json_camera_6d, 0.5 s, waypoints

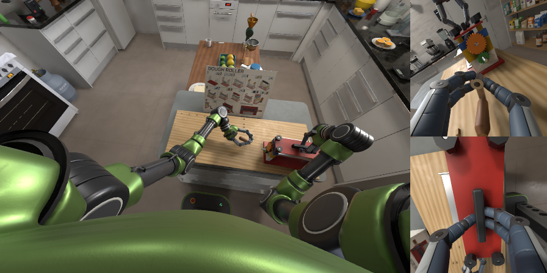R 484 48 672, 0 47 88, -19 87 -46, 9, tips 0 -11 144, 12 16 146, -12 16 146. L 255 21 792, 92 38 6, -39 91 13, 9, tips 0 14 144, 12 -13 146, -12 -12 146. Base. Head 8 62. Camera 1696, 0 -47 -88
{"right": {"position": [0.484, 0.048, 0.672], "rotation": [0.982, 0.164, -0.091, -0.187, 0.866, -0.464], "gripper": 0.009, "thumb": [0.000, -0.011, 0.144], "index": [0.012, 0.016, 0.146], "middle": [-0.012, 0.016, 0.146]}, "left": {"position": [0.255, 0.021, 0.792], "rotation": [0.009, 0.144, -0.990, -0.386, 0.913, 0.129], "gripper": 0.009, "thumb": [0.000, 0.014, 0.144], "index": [0.012, -0.013, 0.146], "middle": [-0.012, -0.012, 0.146]}, "base": [0.000, 0.000, 0.000], "head": [0.133, 1.081]}

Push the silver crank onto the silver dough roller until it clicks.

{"right": {"position": [0.483, 0.048, 0.671], "rotation": [0.983, 0.163, -0.090, -0.186, 0.868, -0.461], "gripper": 0.000, "thumb": [0.000, 0.019, 0.124], "index": [0.012, -0.011, 0.133], "middle": [-0.012, -0.011, 0.133]}, "left": {"position": [0.263, 0.061, 0.782], "rotation": [-0.045, -0.250, -0.967, -0.184, 0.954, -0.238], "gripper": 0.000, "thumb": [0.000, -0.006, 0.134], "index": [0.012, 0.005, 0.138], "middle": [-0.012, 0.004, 0.138]}, "base": [0.000, 0.000, 0.000], "head": [0.133, 1.081]}
